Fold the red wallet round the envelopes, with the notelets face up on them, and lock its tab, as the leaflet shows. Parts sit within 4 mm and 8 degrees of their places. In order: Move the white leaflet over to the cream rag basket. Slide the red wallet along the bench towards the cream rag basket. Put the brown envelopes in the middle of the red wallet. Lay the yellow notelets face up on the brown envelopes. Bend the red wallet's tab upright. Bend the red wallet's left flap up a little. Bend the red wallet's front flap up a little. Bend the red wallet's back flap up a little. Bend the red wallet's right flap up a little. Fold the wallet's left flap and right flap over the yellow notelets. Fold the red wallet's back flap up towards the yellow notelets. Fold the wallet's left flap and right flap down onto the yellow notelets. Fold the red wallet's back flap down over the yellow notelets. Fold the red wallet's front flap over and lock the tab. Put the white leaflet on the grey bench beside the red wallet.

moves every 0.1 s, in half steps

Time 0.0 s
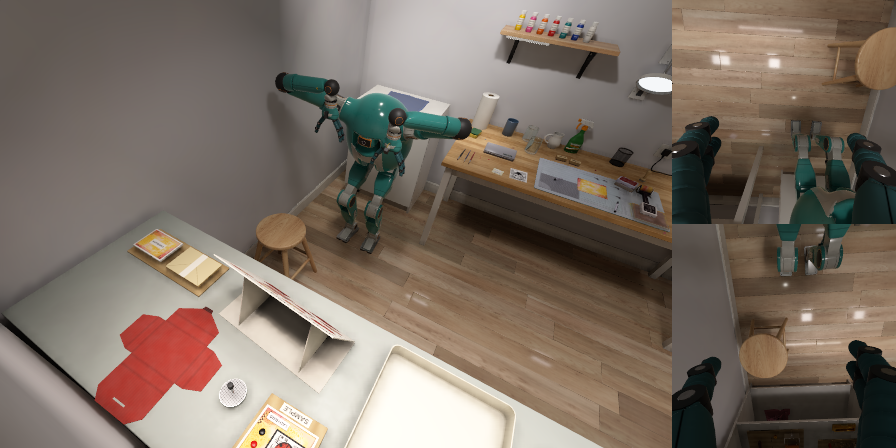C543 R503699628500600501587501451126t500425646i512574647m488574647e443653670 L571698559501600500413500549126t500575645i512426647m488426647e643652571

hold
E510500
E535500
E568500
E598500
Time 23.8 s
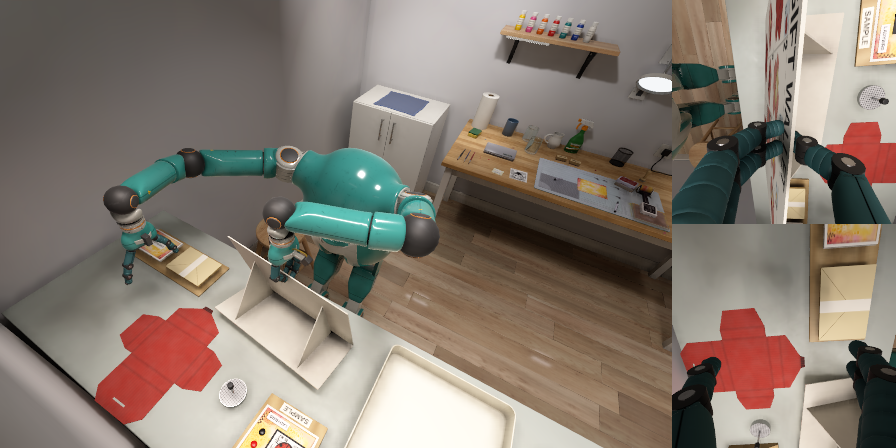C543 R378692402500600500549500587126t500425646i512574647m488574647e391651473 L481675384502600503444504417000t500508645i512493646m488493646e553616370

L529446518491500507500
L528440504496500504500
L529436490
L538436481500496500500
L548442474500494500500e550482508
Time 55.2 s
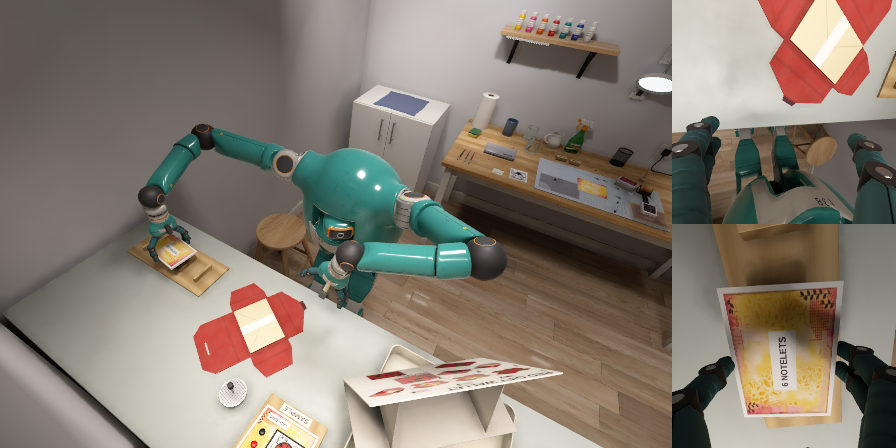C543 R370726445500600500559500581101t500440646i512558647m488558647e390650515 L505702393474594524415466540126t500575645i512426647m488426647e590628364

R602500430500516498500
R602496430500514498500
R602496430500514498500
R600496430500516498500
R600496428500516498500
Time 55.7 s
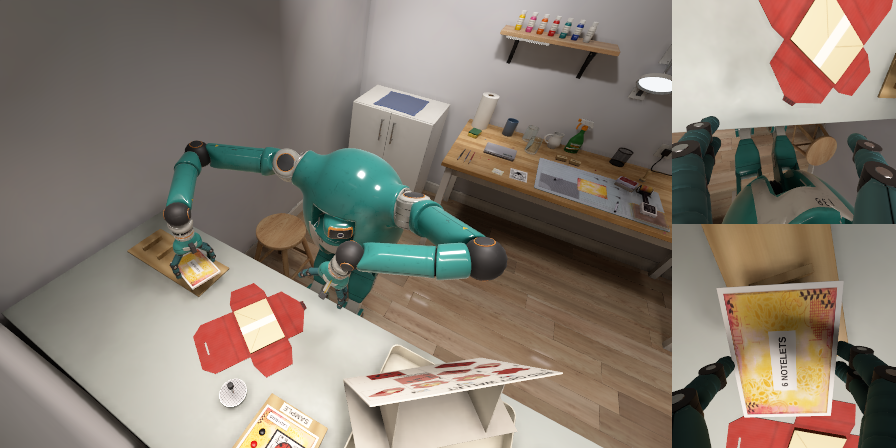C543 R396725426500600500569500572101t500440646i512558647m488558647e387659501 L505702393474594524415466540126t500575645i512426647m488426647e590628364

R600496430500514498500
R600496430498514498500e505532410
R600496430498514498500e512528407
R602496430500514498500e521528397
R602498430500516498500
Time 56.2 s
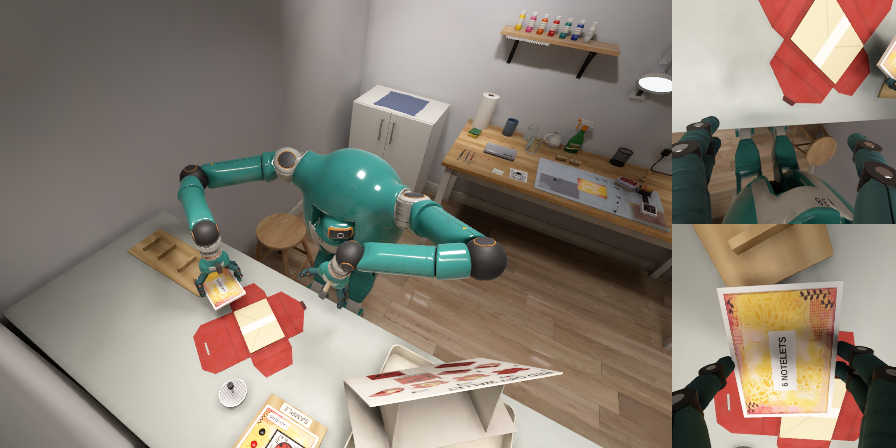C543 R423724407500600500578500563101t500440646i512558647m488558647e389669477 L504702393474594524415466540126t500575645i512426647m488426647e590628364

R600498430500516500500
R598498432500514500500
R594502435500512498500
R581512444500510498500
R564522455500506500500
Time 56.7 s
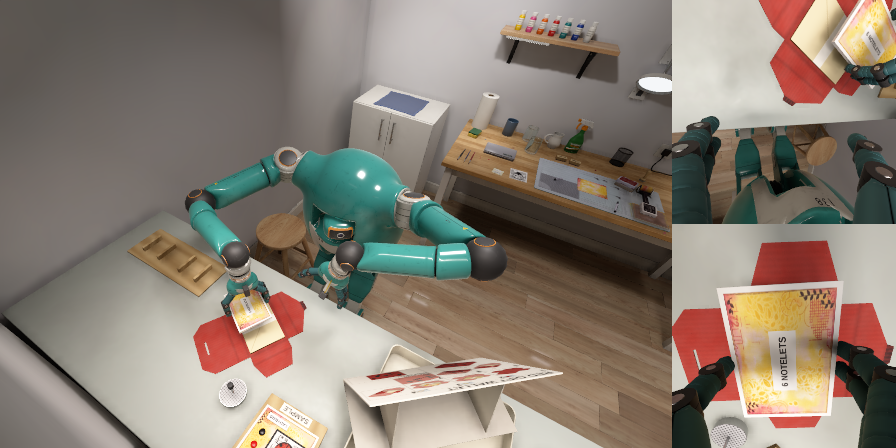C543 R447725390500600500585500553101t500440646i512558647m488558647e401674451 L505702393474594524415466540126t500575645i512426647m488426647e590628364

R547534468
R532532479
R519526488
R511514493
R504506496
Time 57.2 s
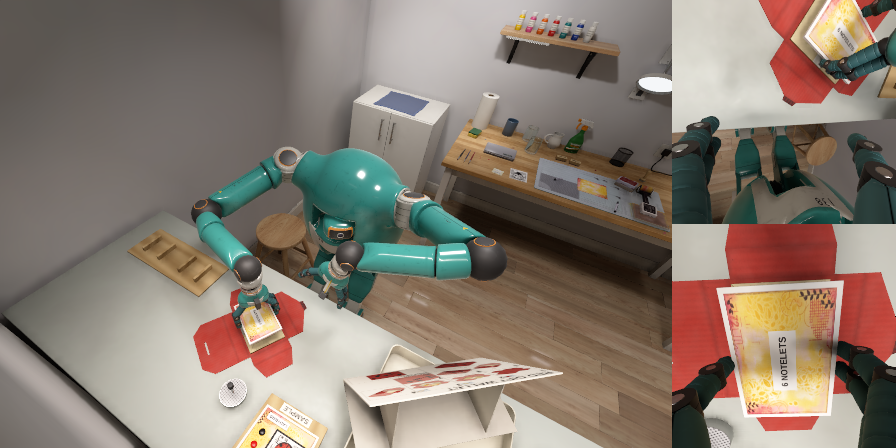C543 R454732386500600500585500553101t500440646i512558647m488558647e408678444 L504702393474594524415466540126t500575645i512426647m488426647e590628364

hold
R498500500500502500500
hold
hold
R500508502 L498502502t500491501i500508500m500509500
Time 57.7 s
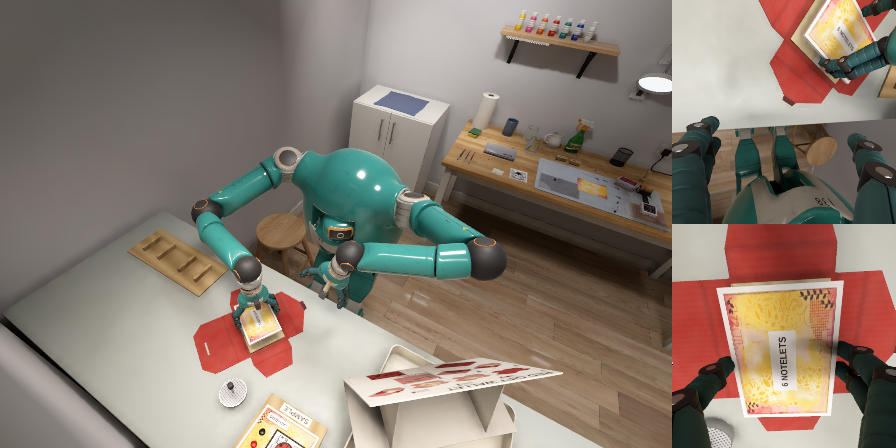C543 R454732385500600500585500552101t500440646i512558647m488558647e408679444 L504702393474594524415466540126t500575645i512426647m488426647e590628364

R502520502 L496506504t500487501i500512500m500512500
R502528502 L494510505t500488500
R502530502 L491512507500502500500t500491499i500510499m500510499
R500524502t500509501m500495500 L489514509t500494499i500510499m500510499
R500516500t500507501i500495501m500496500 L489516511t500495500i500511500m500511500
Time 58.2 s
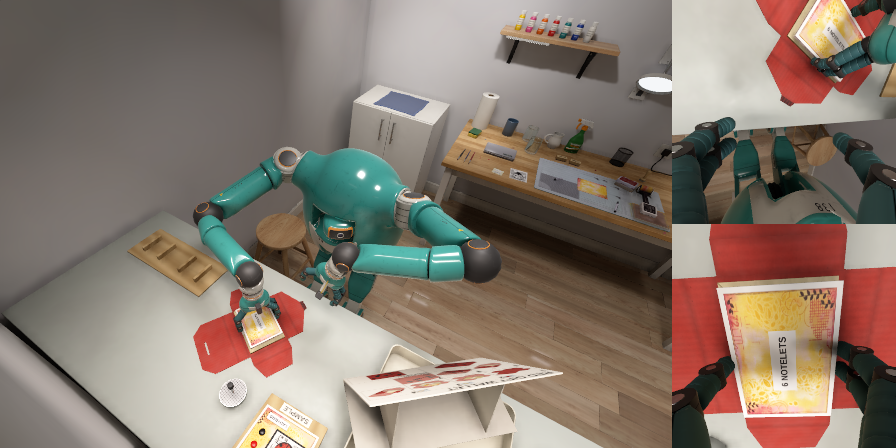C543 R454739386500600500585500552101t500441646i512558647m488559647e408682445 L502706395474594524415466541098t500559645i512444647m488444647e587629363

Rt500502500i500498500m500499500 L489516511t500494500i500512500m500512500
Rt500499500i500501500m500501500 L489516511500502500500t500493500i500512497m500512497
R500490500t500498500i500502500m500502501 L489514509t500492500i500512494m500512494
R500478502t500497500i500503500m500503500 L487516509t500492500i500507496m500507496
R500460502t500496500i500504500m500504500 L487516511t500492499i500505494m500505494
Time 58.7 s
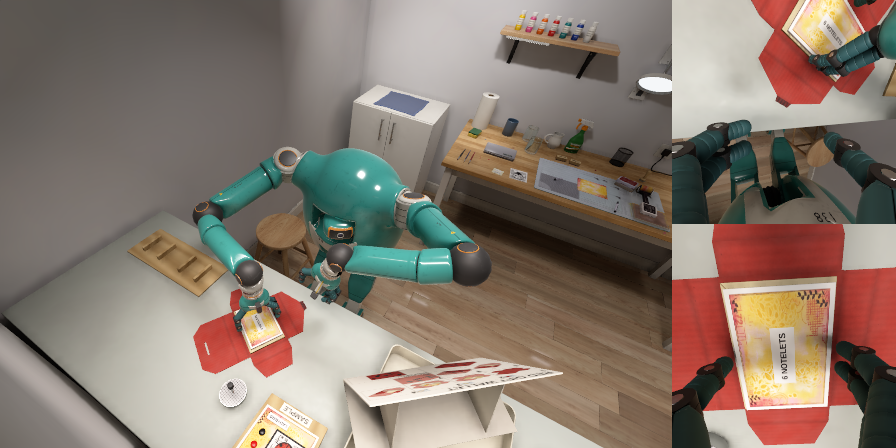C543 R454736386500600500585500552107t500438646i512561647m488561647e408681445 L499710398475594525416466542072t500549646i512460642m488460642e581630362

R500450502500496500500t500496500 L489516511500502500500t500492495
R502450504500484500500t500494501i500509500m500508500 L489516509t500491492e478496498
R503460510500472500500t500494500 L489516509t500497501i500503498m500503498e480496498
R505476514500454498500t500494500m500506500 L487514511500502500500t500499500i500500499m500500499e480504496
R506494521502438498500 L489516511t500498499m500501500e478506496
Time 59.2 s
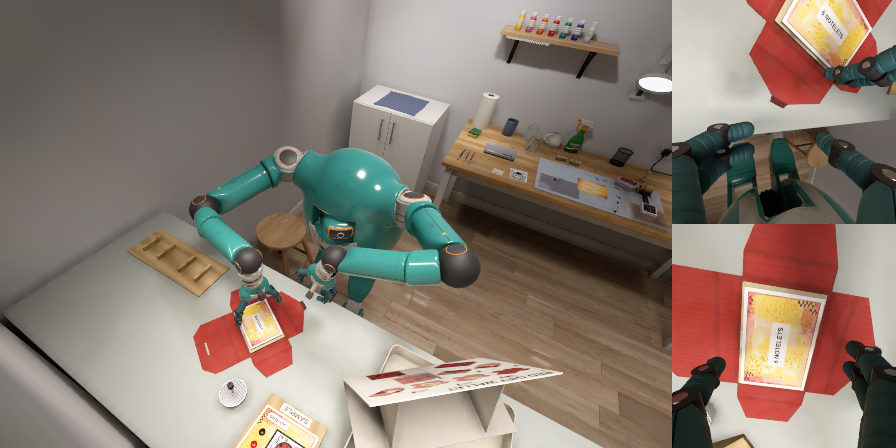C543 R455726389501600500568499573125t500429646i512571647m488570647e406675445 L496714401475594525416466543061t500541643i512464638m488463638e575631361

R504502520502432498500 L487516511t500493498i500503500m500503500e478508496
R506504523500430498500 L489516511t500499497i500499501m500499501e480508496
R506504523500428498500 L489514511500502500500t500500496e478506498
R506506523500428498500 L489516509t500502497i500498500m500498500
R506506523500428498500 L487516509
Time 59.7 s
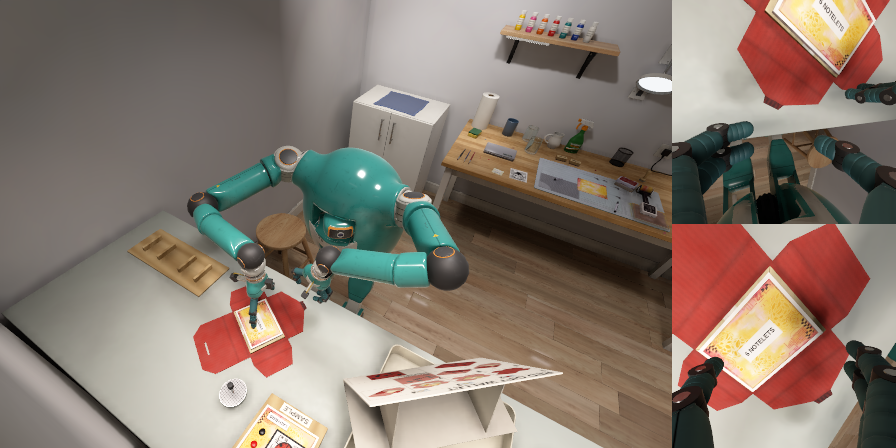C543 R456727395503600502509497600126t500428646i512571647m488571647e404674447 L493718403476594525417466544058t500538637i512463638m488463638e570632360

R506506523502428498500 L487516509
R506504523502428498500 L489514511500502502500
R506504523500428498500 L489516511
R506504523500430498500 L489516511500502500500
R506506523500430498500 L489516509
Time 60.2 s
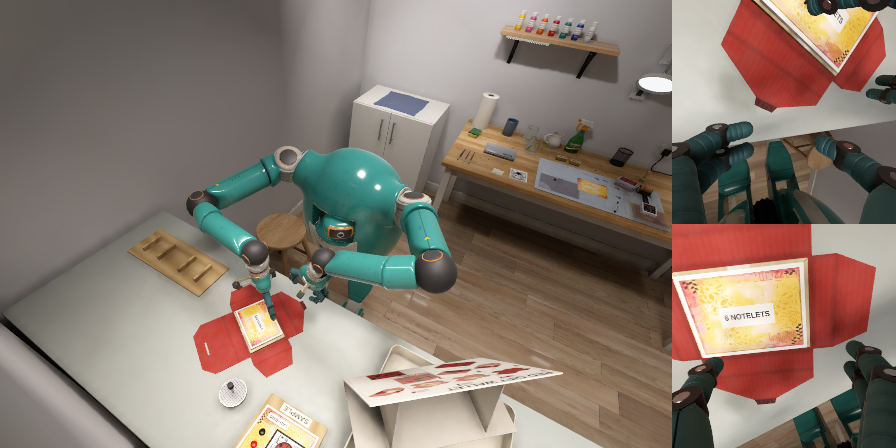C543 R458729401502600505446497584126t500428646i512571647m488571647e403674449 L490722406476593526418466545059t500539637i512463638m488463638e564635359

R506506523500428498500 L489516511
R508506523500428498500 L489516511
R508504521500432498500 L489514509500502500500
R506504519500438500500 L489514507
R503502514500454500500 L492510505
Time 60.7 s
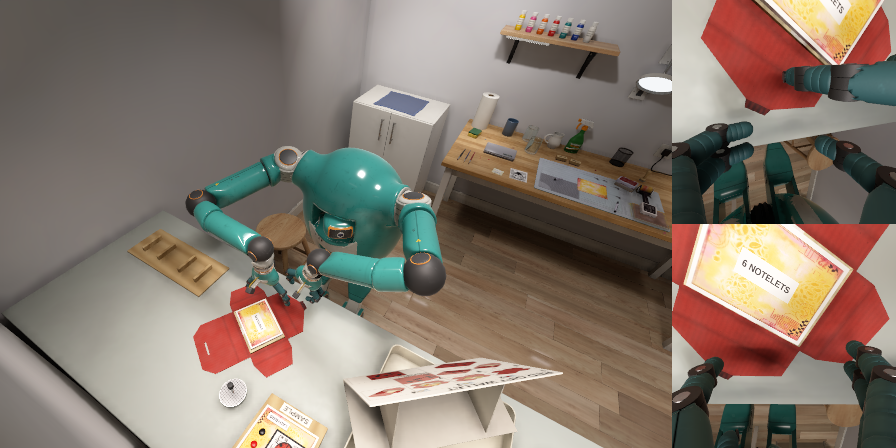C543 R460730407500600507407498538126t500428646i512571647m488571647e402674450 L487726409476593526418466546059t500539637i512463638m488463638e559637359

R501502508500470500500 L496506506
R502502504500484498500
L500502500
hold
L500500500
R500502500 L500502502
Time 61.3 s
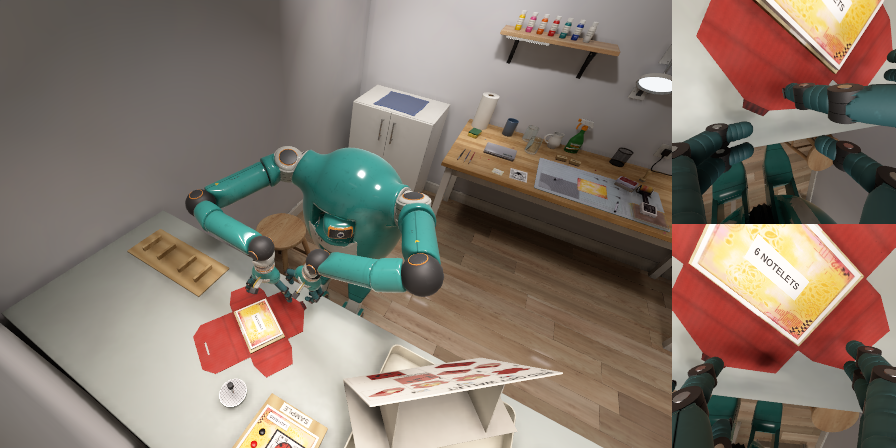C543 R460730407501600507404499528126t500428646i512571647m488571647e402674450 L487727409476593526418466546059t500539637i512463638m488463638e557638359

R500516500 L503514506
R500532498 L507530511
R502542498 L509544515e482518499
R502546498 L509550517
R500542500500500502500 L505544512
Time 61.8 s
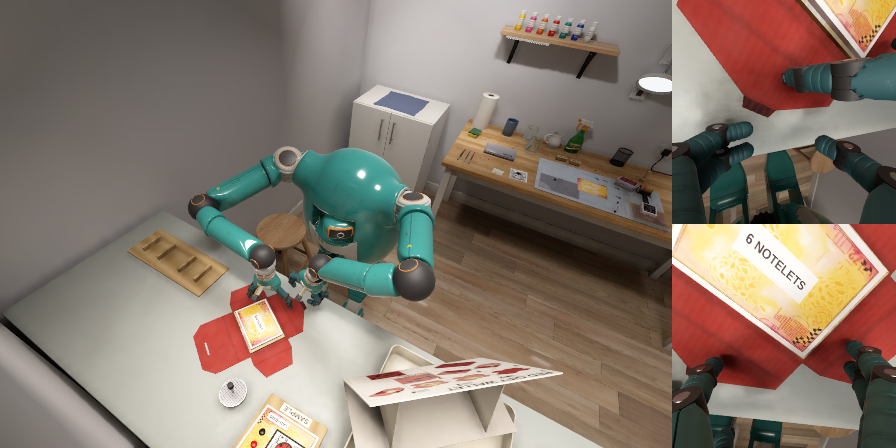C543 R460740407501600507404499529126t500428646i512571647m488571647e403679451 L489737413476593526418466546059t500539637i512463638m488463638e554642359

R500532500 L500532504
R500520500 L494520498
R500516500 L492514495
L489508491
L487504489
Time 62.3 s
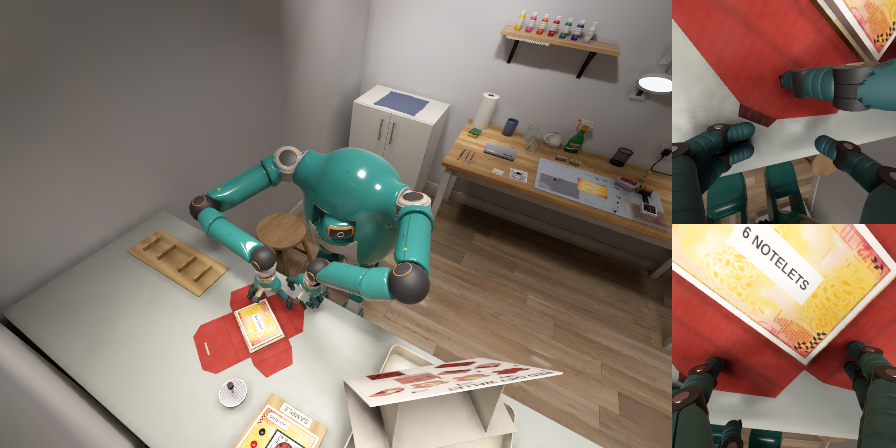C543 R460741407500600506404499528126t500428646i512572646m488571647e403680451 L487740412476594526418466546058t500539637i512465636m488463638e552646359

Rm500499500 L489500491i500497502
Ri500498501 L491498493
L493496491i500497503
Rm500499500 L493494491i500497502
Ri500497501 L493492491i500497502
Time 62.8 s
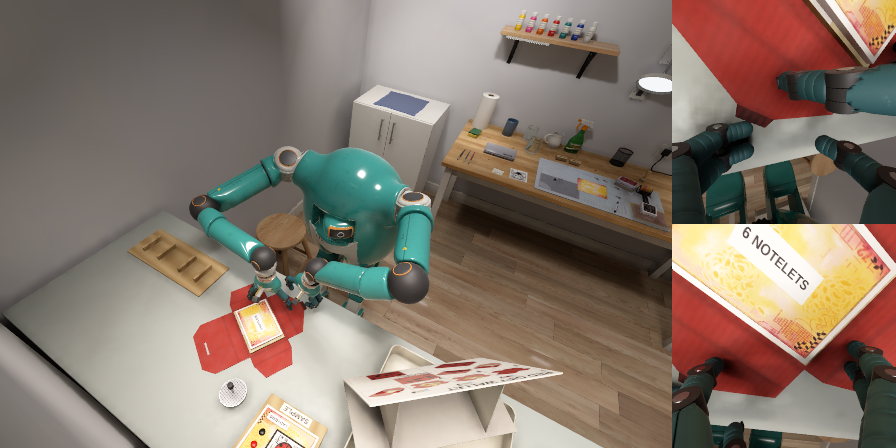C543 R460741407500600506404499529126t500428645i512572646m488571647e403680451 L486740412476594526417466545059t500539637i512462639m488463638e551646359

L491492491498502502500
R498516502504500500500m500499500 L491492489
Rt500501500i500497501 L491494489i500501500
R500516502 L489494489i500502499
Ri500497501 L487496489i500503499
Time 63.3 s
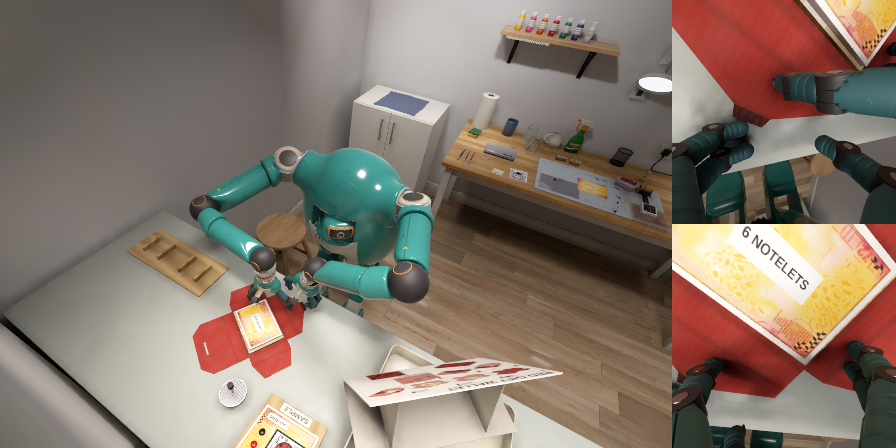C543 R460742407500600506405499530126t500427645i512572646m488571646e403680451 L485738411476594526417466545062t500539637i512457640m488463638e551645359

L483498487i500505498
Ri500496501 L481502486i500507498
Rt500502501i500495502 L481506486i500509498
Ri500494502 L483508487i500511498
Rt500503502 L485508489i500512499
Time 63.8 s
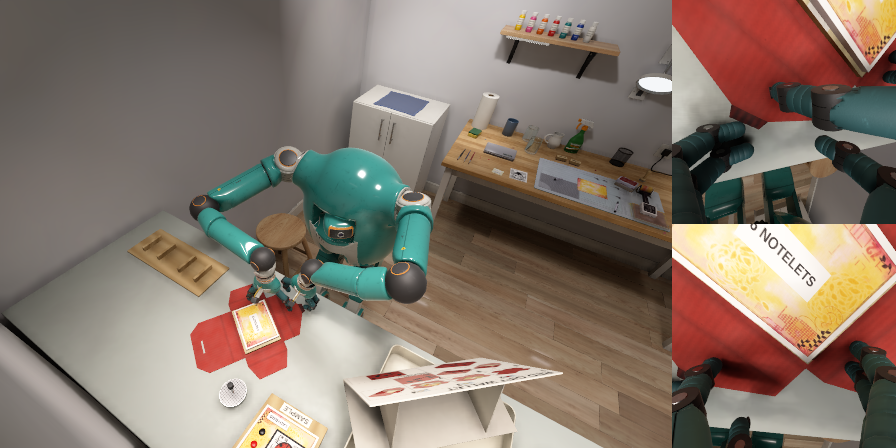C543 R460742406501600506405499530126t500427645i512574645m488572646e403680451 L484740410477594526417468545062t500539637i512456637m488463638e550646359

R502512504i500492503 Li500513500
R501502506t500504502i500491503 L487494491i500514500
R502492504m500498501 L491480489500508506500i500515500
R496482500504498500500i500492503m500499501 L505472488502520504500i500514499
R487476493506498500500 L523472488500534502500i500503500
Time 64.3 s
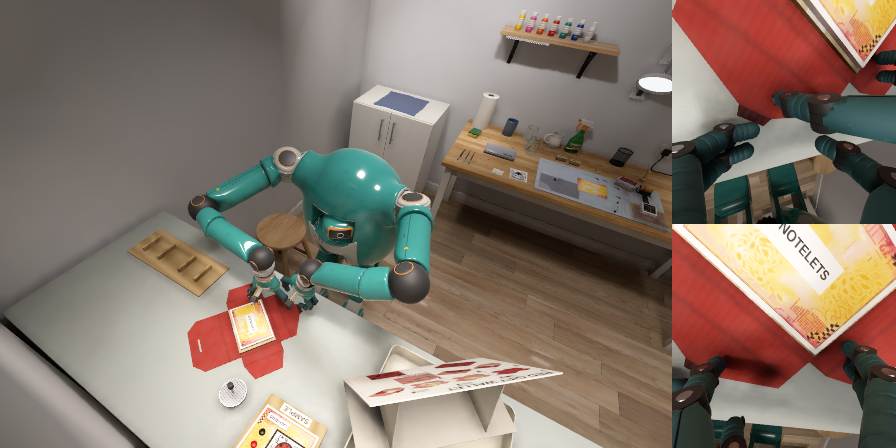C543 R459739407501600508404499529121t500430647i512566648m488570647e403679451 L484736408478594528422466552055t500539637i512470637m488463638e552645359

R471482486508500499500t500499499i500503499 L533478485500546500500i500495501e533492495
R459498481512500497500t500498499i500505498 L538482483500552500500i500492501e531498494
R465514483510500497500 L532486483500548500500e527504494
R481526490i500503499 L525490486500538500500e516502497
R492526495502500500500 L515492493500522500500e510498499
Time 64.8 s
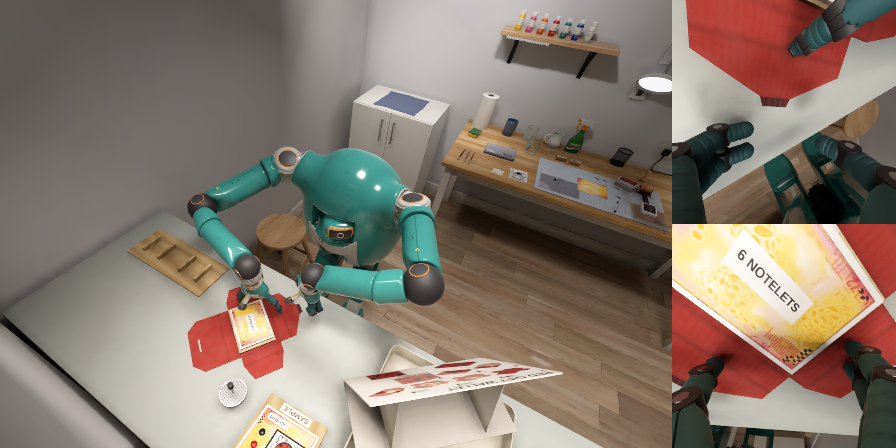C543 R452741403503599515404498529125t500429646i512570647m488570647e402678451 L492731404490594534448466578059t500539637i512463638m488463638e559644358

R496526500
R496520500 L500502500500502498500
hold
hold
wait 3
Ri500499501
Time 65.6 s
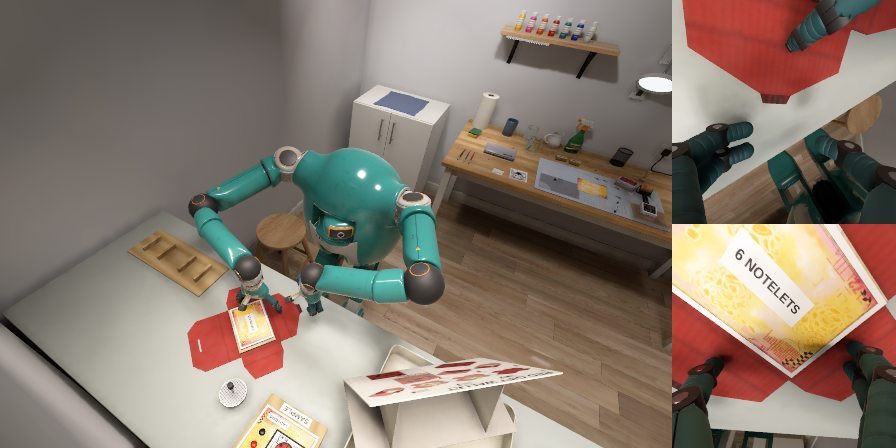C543 R452741403502599515404498529126t500428645i512571646m488570647e403679451 L493731404491594534449467579059t500539637i512463638m488463638e559644358

L496500496
hold
L498500498
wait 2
R498514500
R498506500
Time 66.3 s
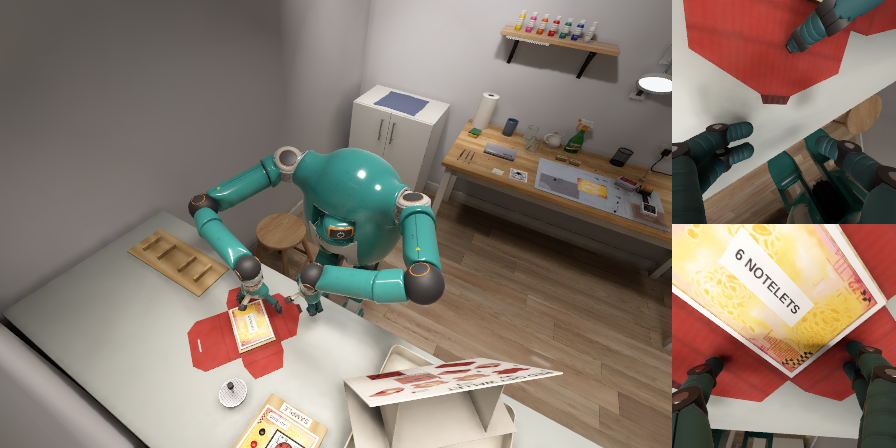C543 R452741403502599515404498529126t500428645i512571647m488570647e403679451 L493731404491594534449467579059t500539637i512463638m488463638e559644358

R498496500
R498486500
R502478502498502500500
R506480504496504502500
R510486505492506501500
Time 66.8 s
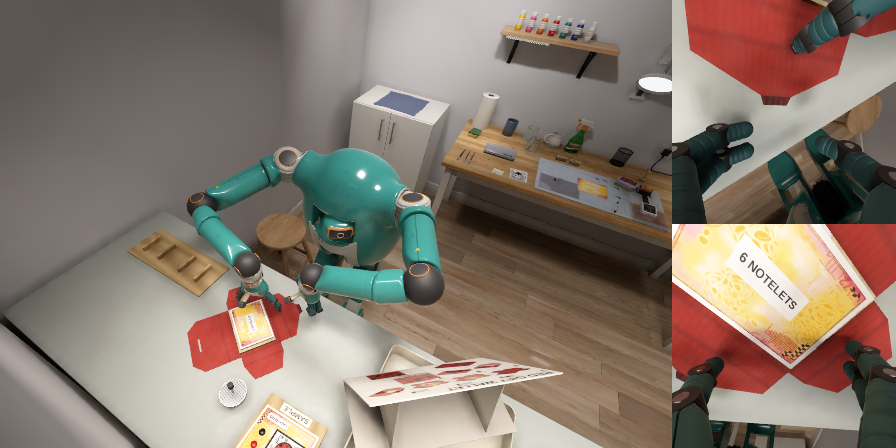C543 R452738403502599514405498530125t500428646i512570647m488570647e402677451 L492731404491594534449467579059t500539637i512463638m488463638e559644358

R510492505490508501500
R510496505492508503500
R508496505494506503500
hold
hold
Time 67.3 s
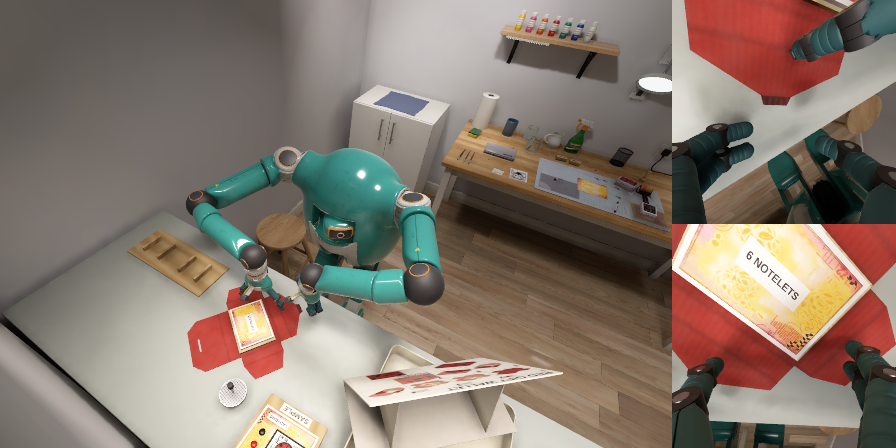C543 R454736404500600507407498535125t500428646i512570647m488570647e401676452 L492731404491594534449467579059t500539637i512463638m488463638e559644358

hold
hold
R502502500
hold
hold
R500502500
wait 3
Rt500499500i500501500m500501500
Rt500498500i500502500m500502500
Rt500497500i500503500m500503500
hold
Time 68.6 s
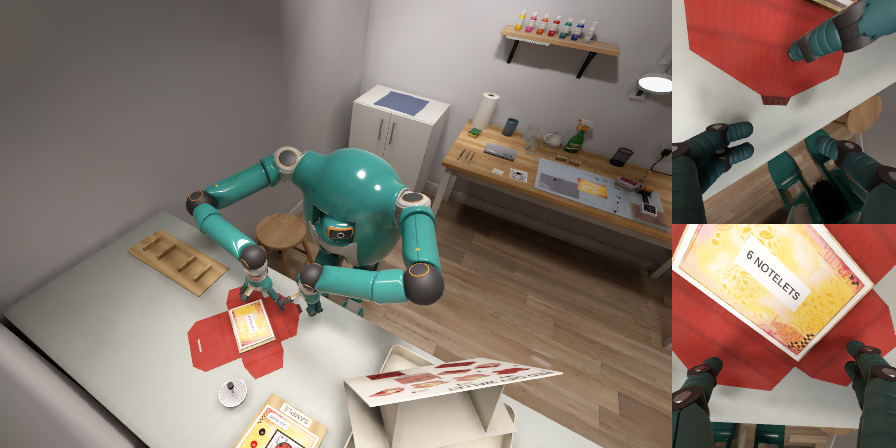C543 R454736404500600507406498535126t500426645i512573647m488573647e401677452 L492731404491594534449467579059t500539637i512463638m488463638e559644358

Ri500502500
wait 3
R502504504
R505508506
R509514509500502500500
R511516509 L498500502500498500500
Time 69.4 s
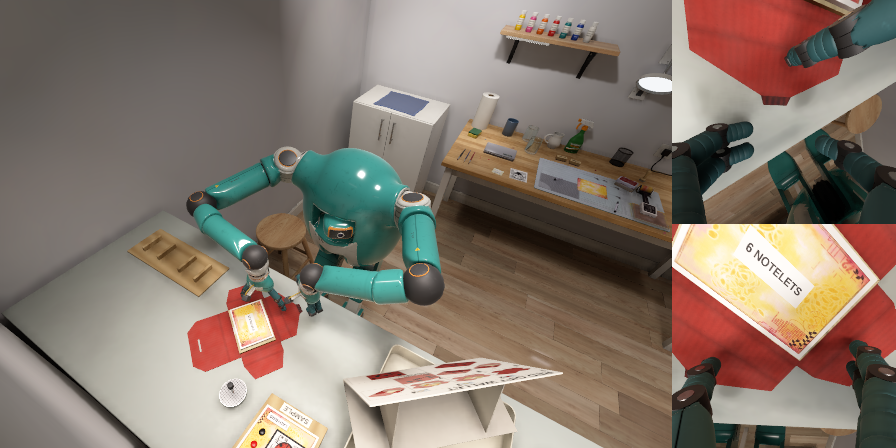C543 R455738405501600507407498536126t500425645i512574647m488574647e401678453 L492731404491594534449467579059t500539637i512463638m488463638e559644358

R507518507 L496498506500490500500
R502516502 L491494509500484500500
R500514502 L489492511500480500500
R502510504 L489492513500476500500
R503506506500496500500 L489492513500474502500
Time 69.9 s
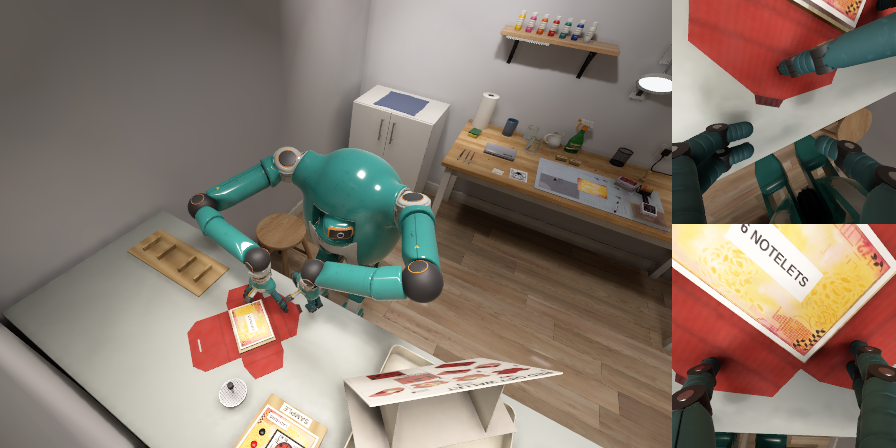C543 R457741406501600507407498536126t500425645i512575647m488574647e402680453 L490730406486594532438467571059t500539637i512463638m488463638e558642358

R505504508500494500500i500499500 L489492513502476502500
R507504511500494500500 L489492513502476500500
R507504513500494500500 L489492513500476500500
R505504512502494500500 L489492513500476500500
R503504510502496500500 L487492513500476500500
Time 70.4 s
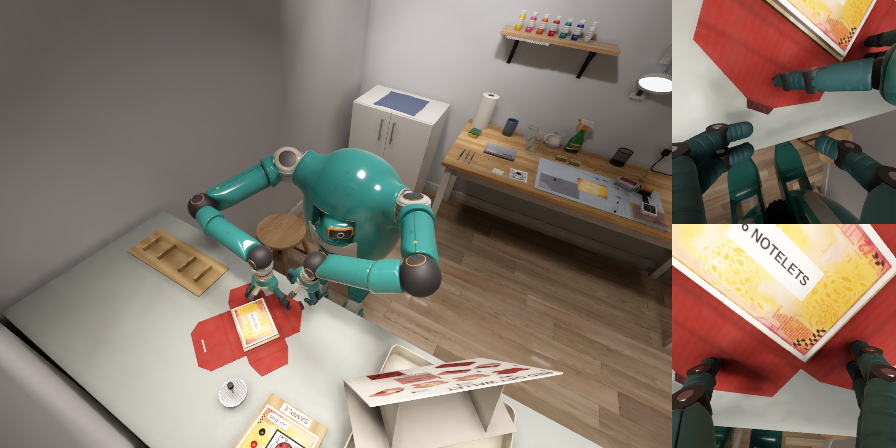C543 R458741409500600507405498531126t500424645i512575646m488574647e401680453 L487728409479593528424466555059t500539637i512463638m488463638e556638359

R503508506i500498500m500500499 L489494511500480500500
R502510504500498500500 L493494507500486500500
R502512502 Le494486505
R502514502 L500500500500498500500
L498500500
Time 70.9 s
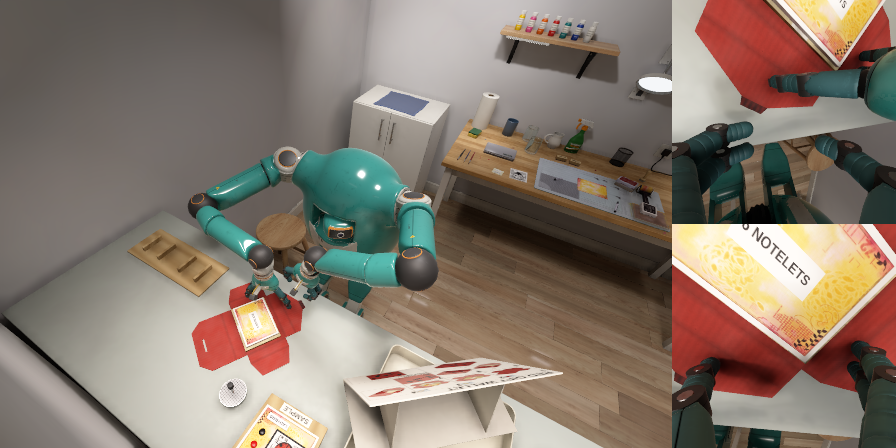C543 R458742409501600506405499530126t500424645i512576645m488574646e401680454 L485727411476594526418466546059t500539637i512463638m488463638e554635361

Rt500501501i500496502m500500501
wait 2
Rm500499501
Rt500501500i500495502
hold
Ri500494503 L502498500
